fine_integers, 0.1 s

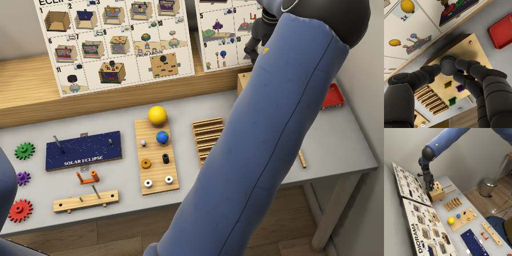R 932 -138 152, 0 1 -100, -5 -100 -1, 25, tips 0 -25 176, 15 24 178, -15 22 178. Base. Camera 52 -385 1096, 50 30 -81, 44 -90 -6
93151,-13763,15185,-31353,802,61,2494,0,-2474,17645,1517,2387,17779,-1517,2153,17771,0,0,0

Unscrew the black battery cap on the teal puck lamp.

93068,-13723,14971,-30841,-5723,88,1015,0,-2055,17503,1517,1853,17689,-1517,1761,17677,-3,-4,2
